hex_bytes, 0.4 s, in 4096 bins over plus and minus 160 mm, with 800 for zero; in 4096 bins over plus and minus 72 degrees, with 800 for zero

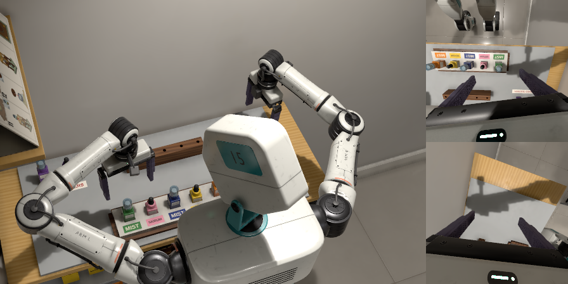R 263 1569 1285, 0 100 0, 49 0 -87, 128. L -147 1498 945, 1 100 1, -86 1 -50, 128. Base. Camera 1728, 5 80 60, 100 -7 0

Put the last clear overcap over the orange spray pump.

800800800800800800000757C6B78C800800800009800800800
